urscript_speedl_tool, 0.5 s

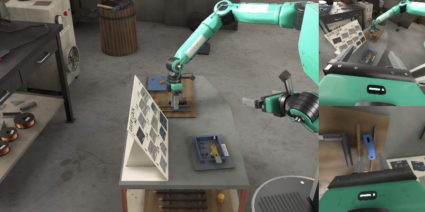R 63 1110 1661, 0 95 -30, 25 -29 -92, 40. L 326 703 1093, -40 37 84, 91 4 41, 110. Base. Camera 1152, -1 56 83, 100 1 0

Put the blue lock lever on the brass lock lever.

speedl(in_tool([0.002, -0.003, 0.025, 0.00, 0.00, 0.00]), a=5) # right
rq_move(228) # right
speedl(in_tool([0.000, 0.001, -0.001, 0.00, 0.00, 0.00]), a=5) # left
rq_move(0) # left
set_base([0.000, 0.000, 0.000])
